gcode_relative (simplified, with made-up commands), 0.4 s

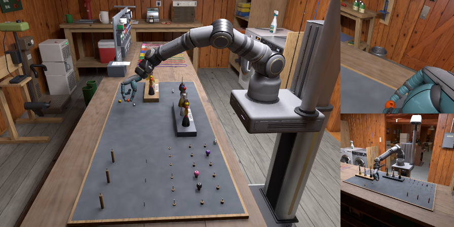R 665 0 87, 5 43 -90, 99 -10 0, 4, tips 13 27 105, 13 51 106, 5 36 60. Base. Camera 535 999 535, -5 -88 -46, -100 5 0

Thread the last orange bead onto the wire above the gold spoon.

G91 G1 X-55.4 Y34.6 Z38.4 A-0.1 B-0.1 C16.2 S0.0
